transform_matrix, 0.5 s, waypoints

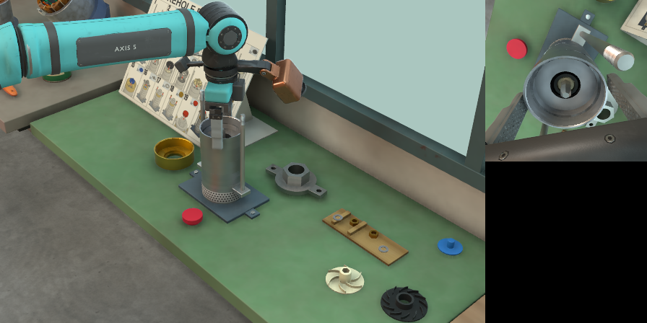R 829 -175 969, 0 0 -100, 72 69 0, 99. Camera 85 -1229 1779, 50 66 -57, 80 -60 0
matrix: -0.694 0.720 -0.003 0.829 0.720 0.694 0.000 -0.175 0.002 -0.002 -1.000 0.969; gripper: 0.099

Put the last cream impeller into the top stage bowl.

matrix: -0.707 0.708 -0.003 0.830 0.708 0.707 0.001 -0.190 0.003 -0.002 -1.000 1.059
